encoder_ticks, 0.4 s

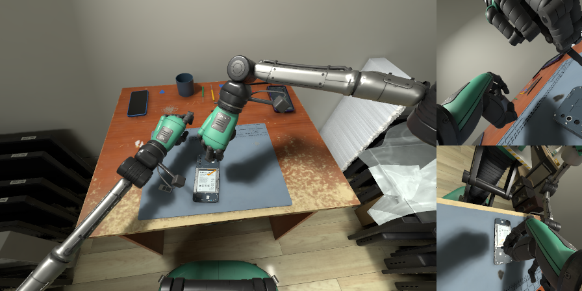R joints 93 27 -96 88 119 -77 -96, 428 -4 844, 11 5 -99, -86 51 -7, 0, tips 13 38 124, 21 48 122, 4 54 123, -9 33 67, -19 34 62. L joints 6 29 -24 111 -5 -9 22, 549 95 824, 73 -26 -63, -52 38 -76, 10, tips 17 -29 107, 18 -65 108, 6 -43 74, -10 -40 66, -21 -40 60. Torso joints 216. Base. Head 0 44. Camera 149 0 1257, 60 0 -80, 0 -100 0
3107,2351,955,3052,3397,1176,958,0,13,38,124,21,48,122,4,54,123,-9,33,67,-19,34,62,2114,2382,1779,3312,1993,1951,2296,10,17,-29,107,18,-65,108,6,-43,74,-10,-40,66,-21,-40,60,216,0,0,2048,2050,2548

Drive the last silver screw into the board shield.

3110,2359,943,3062,3398,1203,983,0,11,46,122,20,47,122,5,49,120,-9,33,67,-18,34,63,2114,2380,1779,3307,1992,1954,2295,10,17,-28,107,18,-65,108,6,-43,74,-10,-40,65,-21,-40,60,218,0,0,2048,2050,2547
